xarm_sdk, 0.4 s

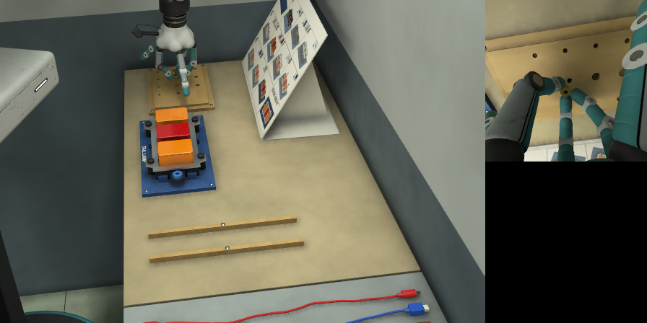R 297 577 54, -8 3 -100, 65 76 -3, 13, tips 0 -15 146, 108 -35 133, 8 12 146, -9 12 146, -109 -35 133. Base. Camera 881 -985 901, -21 80 -57, 97 23 -3
arm.set_servo_cartesian([296.8, 577.1, 54.2, -178.5, -4.7, 139.3])
arm.set_gripper_position(72)
arm.move_thumb(0.0, -15.4, 146.0)
arm.move_index(108.5, -35.3, 133.3)
arm.move_middle(8.3, 11.6, 146.0)
arm.move_ring(-8.7, 11.6, 146.1)
arm.move_little(-108.6, -35.4, 132.9)
base.move(0.0, 0.0, 0.0)

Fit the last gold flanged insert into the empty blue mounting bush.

arm.set_servo_cartesian([323.1, 497.5, 89.4, -178.3, -6.0, 131.7])
arm.set_gripper_position(60)
arm.move_thumb(0.0, -15.0, 145.5)
arm.move_index(107.4, -35.0, 134.2)
arm.move_middle(7.8, 11.1, 146.1)
arm.move_ring(-8.0, 10.4, 145.5)
arm.move_little(-107.9, -35.1, 133.8)
base.move(-0.1, 0.0, 0.0)
